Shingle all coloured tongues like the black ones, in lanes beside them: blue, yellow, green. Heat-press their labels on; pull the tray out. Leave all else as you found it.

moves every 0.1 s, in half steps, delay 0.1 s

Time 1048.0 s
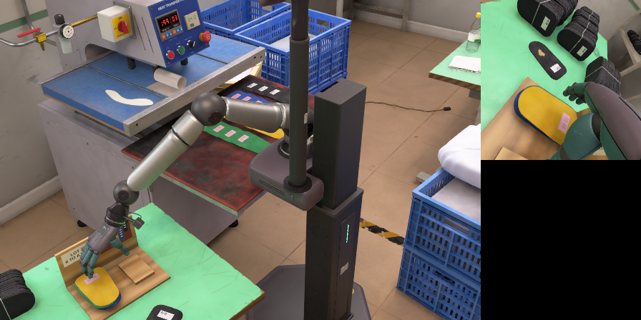C535 R385794535500600500426500433096t515482620i521611621m503612622r487612619l472610598e468689584

hold
hold
R505498503
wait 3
R502498502
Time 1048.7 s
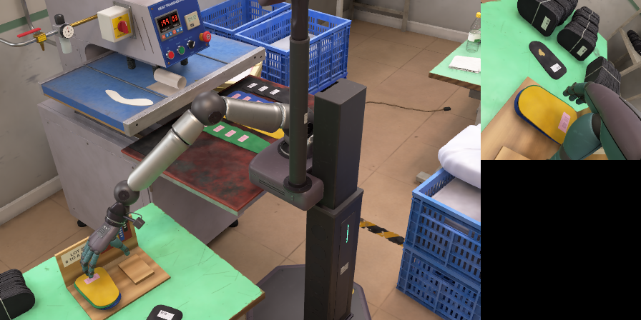C535 R385794535500600500426500433096t515482620i521611621m503612622r487612619l472610598e468688585

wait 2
R492508491
R480522480498498500500
R464542462
R451556451496498503500
R456568454496498503500
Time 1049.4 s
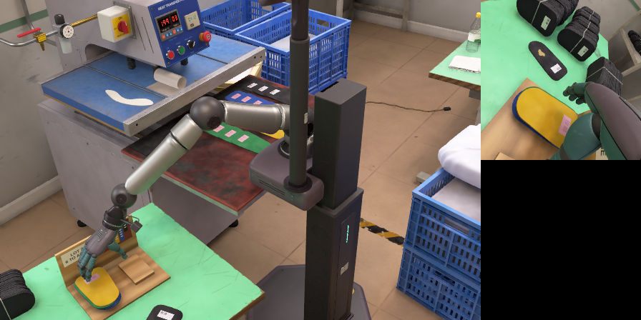C535 R382797533500600500426500432096t515482620i521611621m503612622r487612619l472610598e467694583

R466570464497496505500
R484558479
R492540491
hold
